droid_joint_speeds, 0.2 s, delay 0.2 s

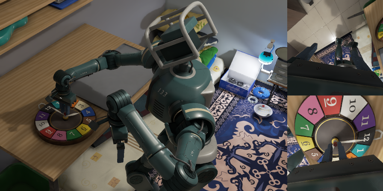R joints 50 43 -51 91 -118 100 -14, 492 -271 81, 0 -1 -100, 77 -64 0, 18. L joints 122 63 -85 118 -59 111 -118, 329 259 387, 0 0 -100, 0 -100 0, 110. Torso joints 375. Base. Camera 495 1154 1412, -20 -73 -65, -98 21 6

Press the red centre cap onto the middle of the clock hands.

[-0.01, 0.00, 0.00, 0.00, 0.00, -0.01, 0.00, 1.00, 0.00, 0.00, 0.00, 0.00, 0.00, 0.00, 0.00, 0.00, 0.000, 0.000, 0.000, 0.00]
